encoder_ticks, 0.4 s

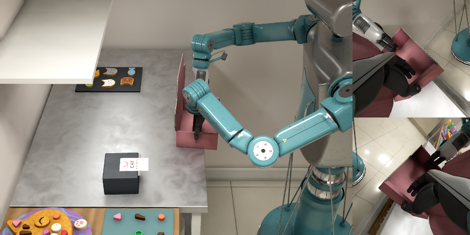R joints 76 29 -63 92 80 -82 -29, 510 -97 939, 3 -21 -98, 10 97 -21, 30, tips 15 24 125, 21 69 125, 4 69 125. L joints 68 20 -46 84 72 -96 -47, 527 96 939, 7 20 -98, 7 98 21, 30, tips 15 -24 124, 21 -69 125, 4 -69 126. Torso joints 281. Base. Camera 572 1429 2015, 2 -80 -60, -100 -2 0
2915,2382,1329,3094,2962,1113,1713,30,15,24,125,21,69,125,4,69,125,2820,2271,1528,2999,2862,955,1516,30,15,-24,124,21,-69,125,4,-69,126,281,0,0,2048

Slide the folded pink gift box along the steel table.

2915,2381,1329,3091,2963,1114,1711,27,15,28,124,21,69,125,4,68,125,2821,2269,1527,2997,2861,956,1516,27,16,-28,124,21,-69,125,4,-69,126,281,4,-7,2061
